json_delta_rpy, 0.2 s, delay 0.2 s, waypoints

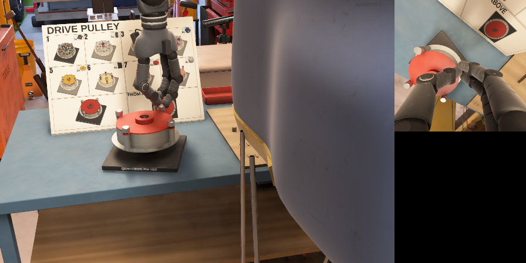R 653 178 120, 0 -1 -100, 41 -91 1, 0, tips 0 -7 175, 15 4 176, -15 11 178. Camera -428 410 534, 87 -26 -42, -30 -95 -2

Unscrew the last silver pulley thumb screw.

{"arm": {"position": {"x": -1.7, "y": 1.6, "z": -1.0}, "rotation": {"roll": 0.1, "pitch": 0.0, "yaw": 27.0}, "thumb": {"thumb_x": 0.0, "thumb_y": 9.1, "thumb_z": -4.1}, "index": {"index_x": 0.0, "index_y": -4.7, "index_z": -2.1}, "middle": {"middle_x": 0.0, "middle_y": -9.9, "middle_z": -4.4}}}
